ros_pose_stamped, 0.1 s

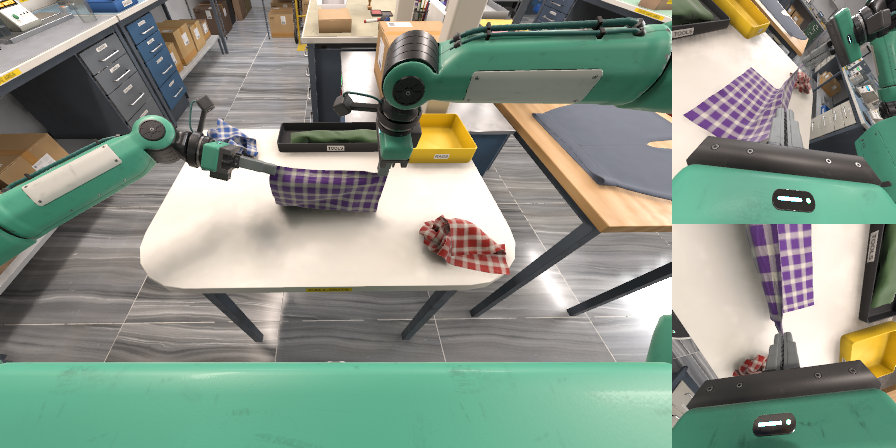R 541 -99 150, 22 0 -97, 97 0 22, 2. L 549 142 142, 1 -94 -34, -84 -19 51, 2. Base. Head 0 52. Camera 130 1 489, 61 0 -79, 0 -100 0
right_pose: {position: {x: 0.5414, y: -0.0991, z: 0.1497}, orientation: {x: 0.702, y: 0.703, z: 0.080, w: 0.080}}
right_gripper: {position: 0.0018}
left_pose: {position: {x: 0.5487, y: 0.1418, z: 0.1422}, orientation: {x: 0.721, y: -0.387, z: 0.279, w: 0.503}}
left_gripper: {position: 0.0018}
base: {forward: 0.0000, left: 0.0000, turn_left: 0.000}
head: {pan: -0.001, tilt: 0.908}

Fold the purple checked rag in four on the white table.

right_pose: {position: {x: 0.5167, y: -0.0994, z: 0.1335}, orientation: {x: 0.702, y: 0.703, z: 0.083, w: 0.083}}
right_gripper: {position: 0.0000}
left_pose: {position: {x: 0.5236, y: 0.1417, z: 0.1261}, orientation: {x: 0.726, y: -0.382, z: 0.271, w: 0.503}}
left_gripper: {position: 0.0008}
